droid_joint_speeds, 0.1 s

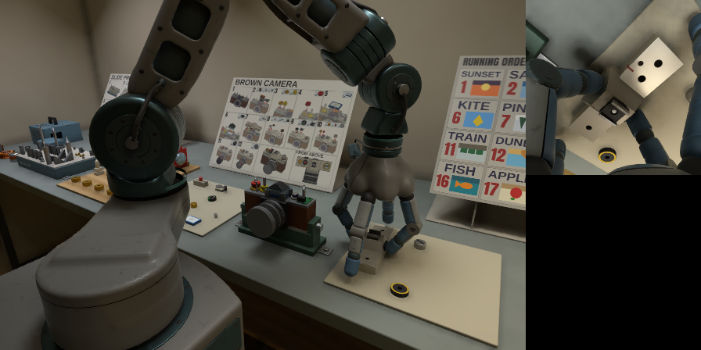R joints -39 85 23 113 0 45 42, 437 -157 32, 0 1 -100, 2 -100 -1, 41, tips 0 -28 156, 98 0 155, 0 32 157, -97 0 156. Torso joints 533. Base. Camera -90 -313 350, 75 56 -35, 59 -81 -3

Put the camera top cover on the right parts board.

[0.00, 0.00, 0.01, 0.00, 0.00, -0.01, 0.00, 0.76, 0.000, -0.034, 0.004, 0.000, 0.000, 0.000, 0.000, 0.057, 0.012, 0.000, 0.000, 0.000, -0.001, 0.000, 0.000, 0.00]
